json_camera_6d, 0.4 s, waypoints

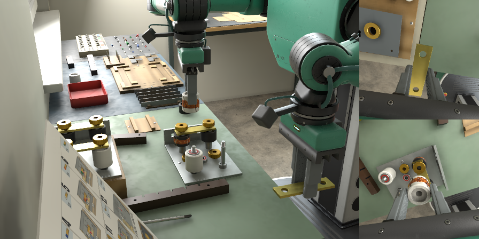R 26 -56 946, 3 91 41, -9 -41 91, 39. L 204 107 662, 3 91 42, -27 -39 88, 25. Base. Camera 504, -3 -91 -42
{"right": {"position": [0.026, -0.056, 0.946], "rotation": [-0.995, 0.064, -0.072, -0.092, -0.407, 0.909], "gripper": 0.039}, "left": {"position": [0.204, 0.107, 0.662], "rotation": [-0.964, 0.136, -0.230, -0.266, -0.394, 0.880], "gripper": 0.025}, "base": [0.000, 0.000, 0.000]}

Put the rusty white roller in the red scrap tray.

{"right": {"position": [-0.087, -0.102, 1.058], "rotation": [-0.965, -0.082, 0.247, 0.259, -0.409, 0.875], "gripper": 0.029}, "left": {"position": [0.205, 0.106, 0.661], "rotation": [-0.963, 0.135, -0.231, -0.267, -0.393, 0.880], "gripper": 0.017}, "base": [0.000, 0.000, 0.000]}
